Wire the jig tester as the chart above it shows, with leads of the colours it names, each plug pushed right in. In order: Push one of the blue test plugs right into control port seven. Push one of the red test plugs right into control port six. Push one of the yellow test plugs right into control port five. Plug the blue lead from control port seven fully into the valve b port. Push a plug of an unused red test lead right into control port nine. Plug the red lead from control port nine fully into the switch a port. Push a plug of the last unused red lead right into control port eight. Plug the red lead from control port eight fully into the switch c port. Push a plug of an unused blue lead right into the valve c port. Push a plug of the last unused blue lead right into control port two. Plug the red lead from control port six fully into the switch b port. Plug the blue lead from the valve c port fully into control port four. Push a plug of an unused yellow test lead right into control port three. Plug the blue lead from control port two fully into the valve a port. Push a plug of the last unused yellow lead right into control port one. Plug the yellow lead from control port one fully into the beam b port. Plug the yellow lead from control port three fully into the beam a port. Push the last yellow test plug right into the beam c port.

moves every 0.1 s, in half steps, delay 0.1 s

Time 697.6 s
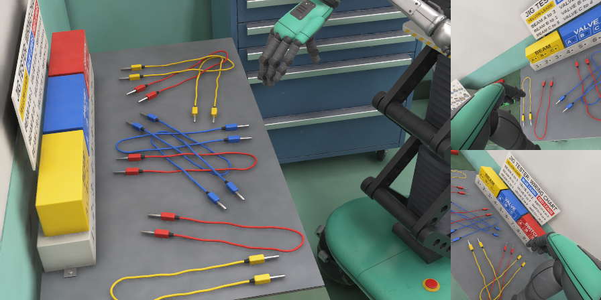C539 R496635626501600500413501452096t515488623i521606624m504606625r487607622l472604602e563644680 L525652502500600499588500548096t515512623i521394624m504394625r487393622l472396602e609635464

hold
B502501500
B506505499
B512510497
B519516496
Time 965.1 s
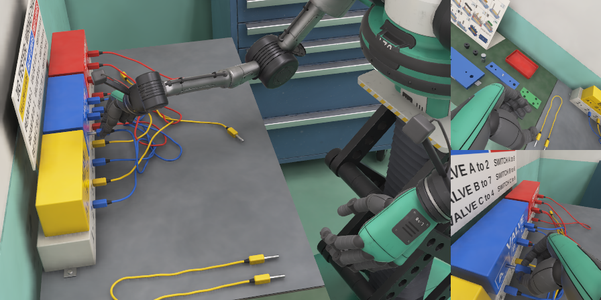C539 R424705530446584494488499599001t515536624i516559625m507545563r490542556l478541551e520683558 L533654401453557567556461573025t515474624i521433626m504433625r488432622l473431609e652606404

R487500497
R489500498
hold
hold
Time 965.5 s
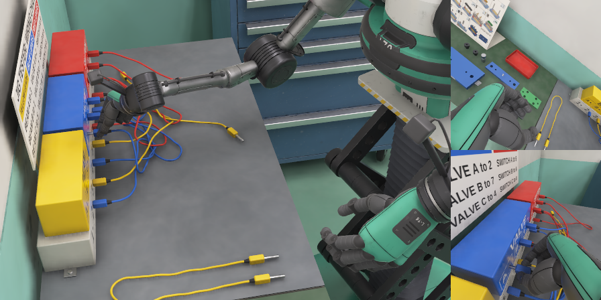C539 R422705530446584494488499599001t514536624i516559625m507545563r490542556l478541551e519682557 L533654401453557567556461573025t515474624i521433626m504433625r488432622l473431609e652606404

Rt504516494r500501500
hold
Rt502508498i501492498
Rt499500500i500499500r500499500
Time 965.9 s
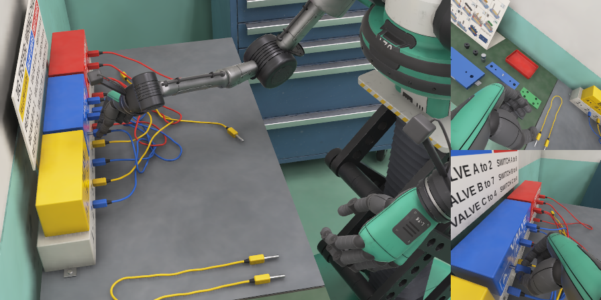C539 R422705530446584494488499599001t515536624i516559625m507545563r490543556l478541551e519682557 L533654401453557567556461573025t515474624i521433626m504433625r488432622l473431609e652606404

Rt499499500i500501500r500499500
Rt500498500i500501500
Rt500498500i500502500
Rt501498500i500502500
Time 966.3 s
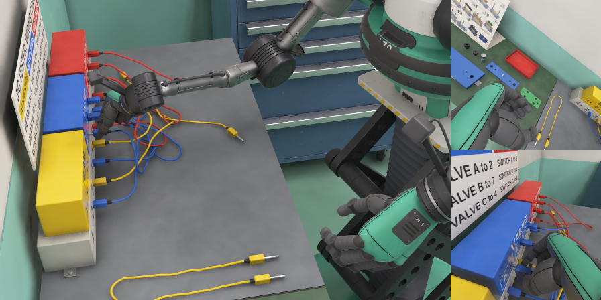C539 R422705530446584494488499599005t514534624i516561625m507545563r490542556l478541551e518682557 L533654401453557567556461573025t515474624i521433626m504433625r488432622l473431609e652606404

Rt500498500
Rt501497500m500500502r500499502l500499502
Rm500499507r500499506l501498505
Rm500500506r500499505l500499504
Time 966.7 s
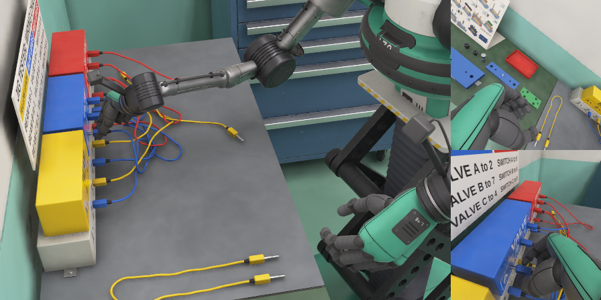C539 R422705530446584494488499599009t515530624i516563625m507544565r490541558l478540553e518682557 L532654401453557567556461573025t515474624i521433626m504433625r488432622l473431609e652606404

Rt500499500i500501500m500497506
R502500500m500498504r500500502l500500502
R509498502m499500505r500500502
R519498504
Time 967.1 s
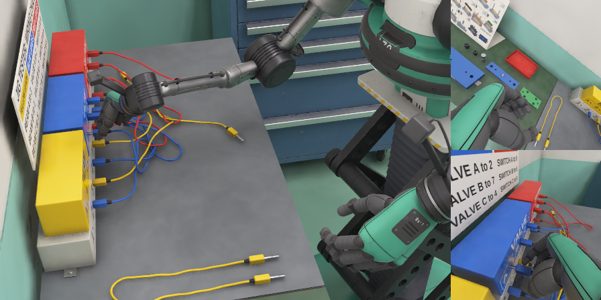C539 R422705530446584494488499599008t515530624i516564625m507542571r490541562l478540556e519682557 L532654401453557567556461573025t515474624i521433626m504433625r488432622l473431609e652606404

R526498507498498502500m500501502r500500502l500500502
R528500508r500500502
R522500507498498502500m500500501
R511500504r500500502l501500501
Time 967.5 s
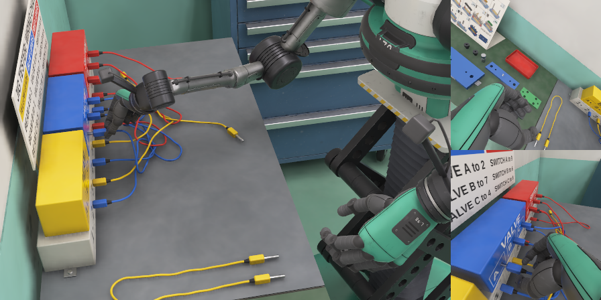C539 R427705531445583493487500599009t515530624i516564626m507543574r490540564l478540558e522685560 L533654401453557567556461573025t515474624i521433626m504433625r488432622l473431609e652606404

Rl501500501
hold
Rt500505500i500495500
hold
Ri500495500
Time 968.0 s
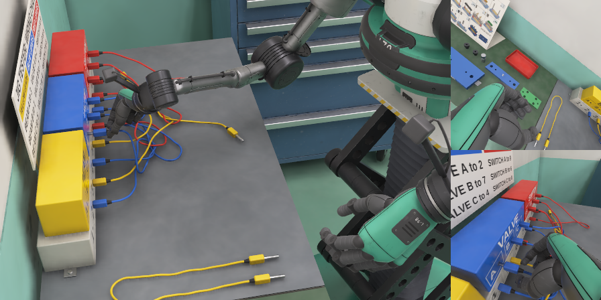C539 R428705531445583493487500599007t515531624i516563626m506543574r490540566l479539559e523686561 L532654401453557567556461573025t515474624i521433626m504433625r488432622l473431609e652606404

Rt500504500i500494500
Rt500504500i501495500
Rt500504500i501494500
Rt500504500i501494500
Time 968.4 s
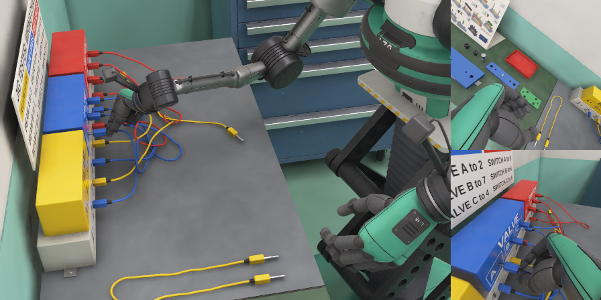C539 R428705531445583493487500599000t515536624i516556626m506543574r490540566l479540559e523686561 L532654401453557567556461573025t515474624i521433626m504433625r488432622l473431609e652606404

Rt500502499i500497499
Rt501507498i501492497m500500498r500500498l500500499
Rt501507497i501494497m500500497r500500497l500500498
Rt501510497i502492497m500500497
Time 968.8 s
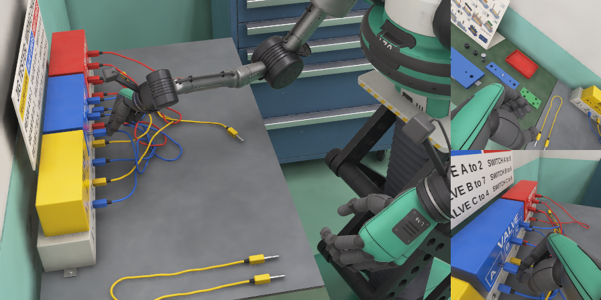C539 R428704531445583493487500599000t515537624i517552626m506543574r490541565l479540559e523686561 L533654402453557567556461573025t515474624i521433626m504433625r488432622l473431609e652606404

R495502497t500511497i501492497m500500497r500500497l500500498
R491502498m500500497l500500498
R489504496t501509498i501494498r499501498
R485504495
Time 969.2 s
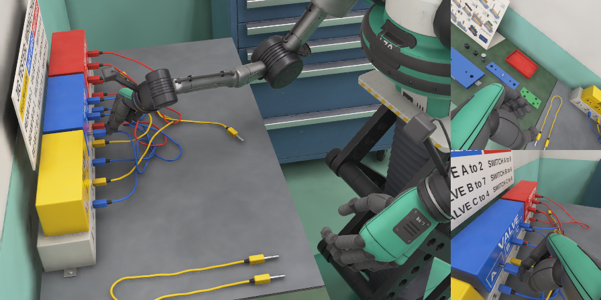C539 R428704531445583493487500599000t514539624i517548625m506544570r491540562l479540556e523685561 L533654402452557567556461573025t515474624i521433626m504433625r488432622l473431609e652606404

R483504496t502510498m500500499
R479504497t502511497i501491497r500500499l500501499
R476504495i501491497m500500498
R472504496t503509497i502492497m500500499
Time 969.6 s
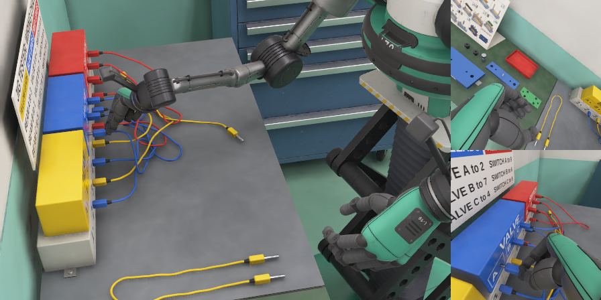C539 R427704531445583493487500599000t513540624i517550625m506544568r490541561l478540555e522685560 L533654402452557567556461573025t515474624i521433626m504433625r488432622l473431609e652606404

R472506494
R472506496t503509498i502491497
R476504495t502511497
R478504495t502512497i501490497
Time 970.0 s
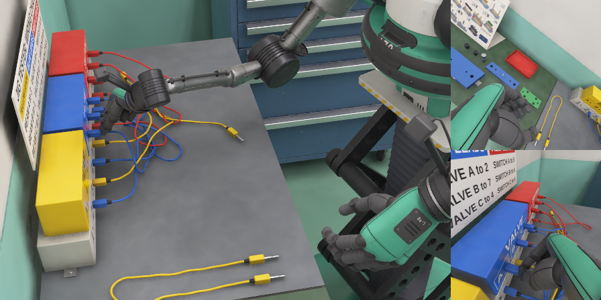C539 R424704530445583493487500599000t513540625i517549625m506544567r490541560l478541555e520684559 L533654402452557567556461573025t515474624i521433626m504433625r488432622l473431609e652606404

R481506496t503513496i502489496r500501499l501500499
Rt503514496i502487495m500501499r500501498
Rt504514495i503485494m500501498l500500498
Rt504515495i502485494r500501498
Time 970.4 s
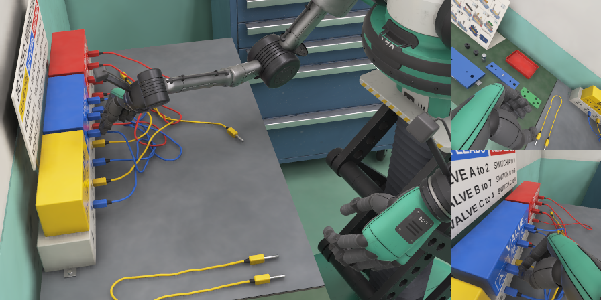C539 R424703530445583493487500599000t512541625i517550625m506544567r490542559l479541554e520683559 L533654402452557567556461573025t515474624i521433626m504433625r488432622l473431609e652606404

R485508497i501485494m500500498
R500506500t506507497i496492496m500500501r500500501l501500501e500500508
R512500508500502498500t506490501i496512502m500499505r500498504l501498503
R512500510t505481502i495524504m500500506r500497507l501499505
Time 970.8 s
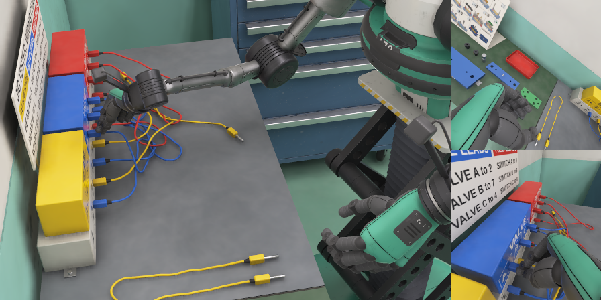C539 R424703529445583492487500599000t510547622i521541622m506544566r490542559l478540553e519683559 L533654401452557567556461573025t515474624i521433626m504433625r488432622l473431609e652606404

R511498506t505481502i496524503m500500506r500499505l500500504
R520478500502496502500t506482503i498523504m500500505r500500504l500500503
R536462494502488500500i497511501r500500502
R550462477500468500500t500498500l500500502
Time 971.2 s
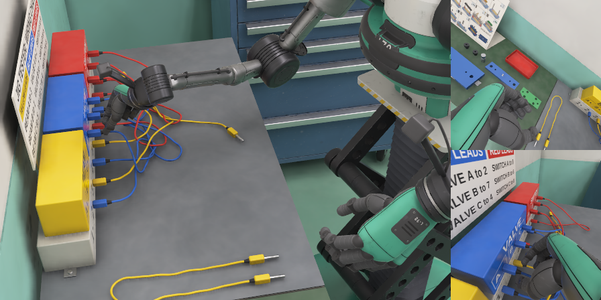C539 R428699530446583491484500599013t515527624i517566626m506544574r490540565l479539558e522685562 L532654401453557567556461573025t515474624i521433626m504433625r488432622l473431609e652606404

R555472461498448500500r500500501l500500501
R556484449498436500500e537514564
R555490443498432500500e530508563
R552496437498432500500e527504558
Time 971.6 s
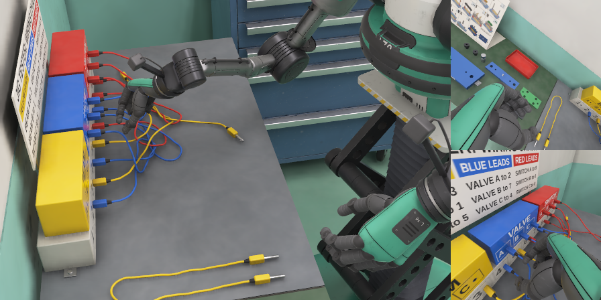C539 R440696519454583470446501584014t514527624i515567625m506544574r490540566l478539559e529688573 L533654402453557567556461573025t515474624i521433626m504433625r488432622l473431609e652606404

R551498435498432500500e521500551
R549498436498432500500e515494548
R549498436498432500500e510490545
R549498436498434500500e502486538
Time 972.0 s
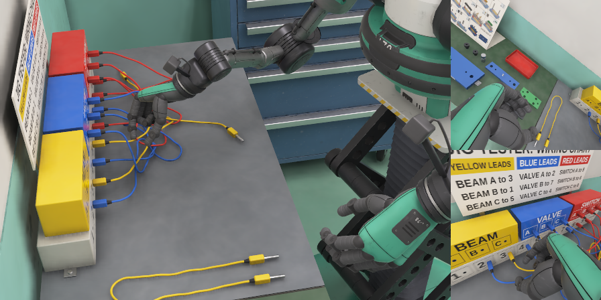C539 R450696507470583454417501555014t514527624i515567625m506544574r490540566l478539559e532687581 L533654401453557567556461573025t515474624i521433626m504433625r488432622l473431609e652606404

R549498434498434500500
R549498434498432500500
R548498432498432500500
R546498432498432500500
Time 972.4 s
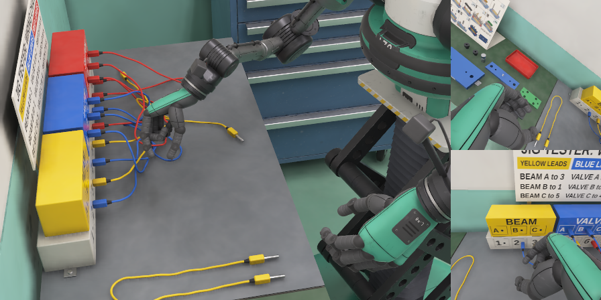C539 R462696492498583444400501506014t514527624i515567625m506544574r490540566l478539559e530684588 L533654401453557567556461573025t515474624i521433626m504433625r488432622l473431609e652606403

R546498432498432500500
R546498430498434498500
R546498430500434498500
R548498428500434500500
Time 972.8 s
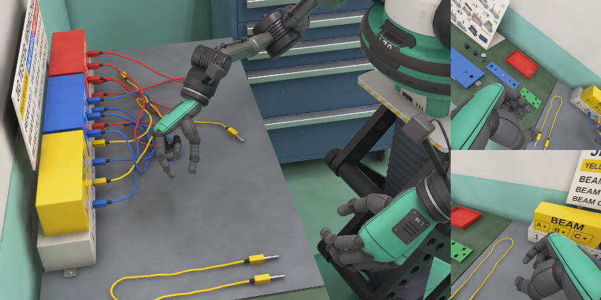C539 R473696478524583449408502461014t514527624i515567625m506544574r490540566l478539559e523680586 L533654402453557567556461573025t515474624i521433626m504433625r488432622l473431609e652606403

R548500428498432500500
R550504428498432500500
R550512430500434498500
R549526436500434500500
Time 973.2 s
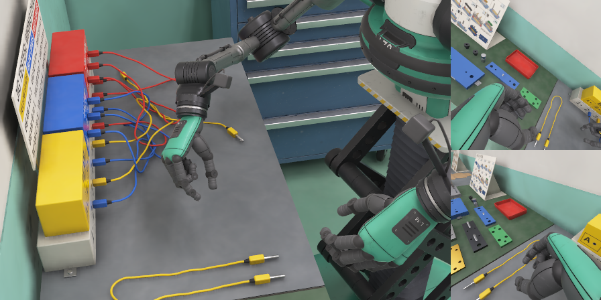C539 R483696466542583463432502427014t514527624i515567625m506544574r490540566l478539559e516678578 L532654402453557567556461573025t515474624i521433626m504433625r488432622l473431609e652606403

R549540444500434500500
R546558457500434500500
R541570471502434500500
R533578484500434500500
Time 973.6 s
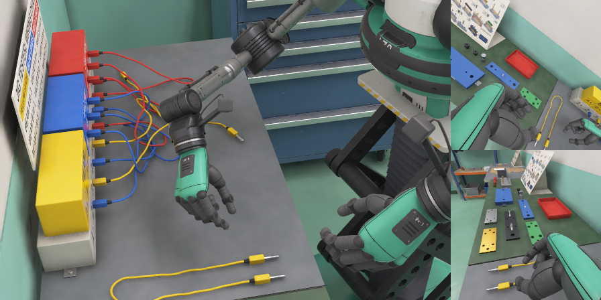C539 R493706457555582486472503404014t514527624i515567625m506544574r490540566l478539559e512676563 L533654401453557567556461573025t515474624i521433626m504433625r488432622l473431609e652606404

R527580492500436500500
R524572499500452502500
R518556500500468502500
R511532502
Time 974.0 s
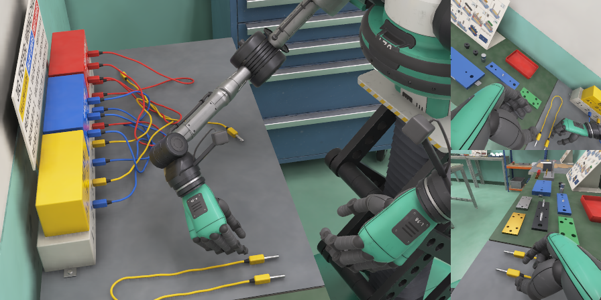C539 R498720457557582508511503401014t514527624i515567625m506544574r490540566l478539559e511674547 L532654401453557567556461573025t515474624i521433626m504433625r488432622l473431609e652606404

R504512501
hold
R500500500500500500500
hold
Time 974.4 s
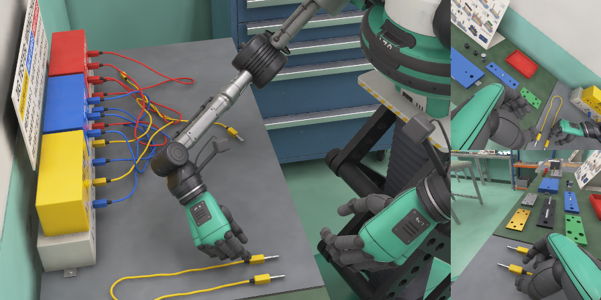C539 R499723457556582511515503401014t514527624i515567625m506544574r490540566l478539559e512674544 L533654402453557567556461573025t515474624i521433626m504433625r488432622l473431609e652606404

hold
hold
R504502499
R507504496
R509506496
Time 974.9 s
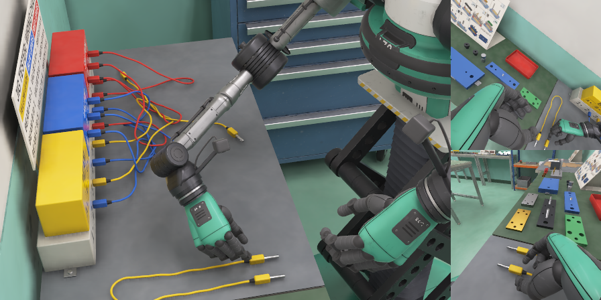C539 R499724457556582511515503401014t514527624i515567625m506544574r490540566l478539559e512674544 L532654401453557567556461573025t515474624i521433626m504433625r488432622l473431609e652606403

R509504496
R510506498
R510506498
R508506498
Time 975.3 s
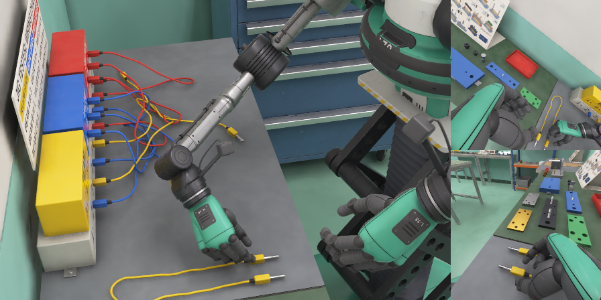C539 R501725456556582511515503401014t514527624i515567625m506544574r490540566l478539559e513675543 L532654401453557567556461573025t515474624i521433626m504433625r488432622l473431609e652606403

R506506499500498502500
R506508501
R506508501
R506508501
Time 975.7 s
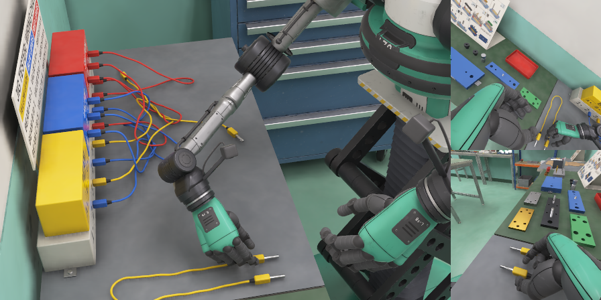C539 R502726456556582512516503401014t514527624i515567625m506544574r490540566l478539559e514675543 L532654401453557567556461573025t515474624i521433626m504433625r488432622l473431609e652606403

R504508501
R504510501
R504510501
R502510500
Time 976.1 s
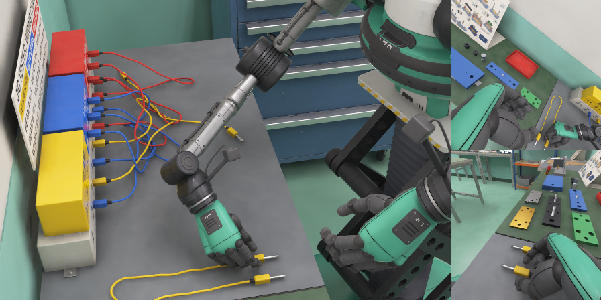C539 R503728456556582512516503401014t514527624i515567625m506544574r490540566l478539559e514676543 L532654401453557567556461573025t515474624i521433626m504433625r488432622l473431609e652606403

R500510500
R500510500
R500510500
R500498502
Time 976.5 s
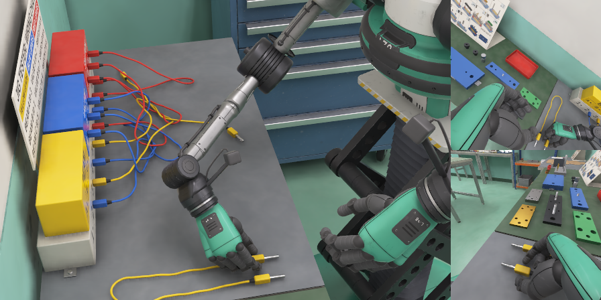C539 R504730456556582511516503401013t514527624i515566625m506544574r490540566l478539559e515676543 L533654401453557567556461573025t515474624i521433626m504433625r488432622l473431609e652606403

R500498502
hold
hold
hold
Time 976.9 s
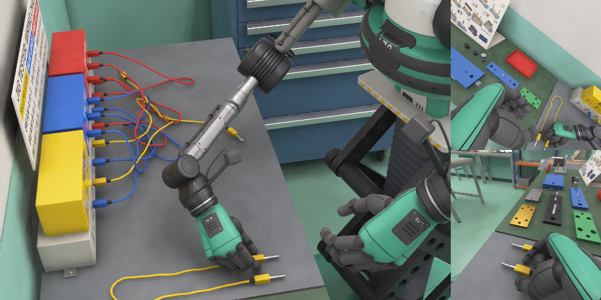C539 R504730456556582511516503401013t515527624i515567625m506544574r490540566l478539559e515676543 L533654401453557567556461573025t515474624i521433626m504433625r488432622l473431609e652606403

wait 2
R500498500t500502500i500497500
Rt500504500i500495500
hold
Rt500504500i500495500
Rt500503500i500495500
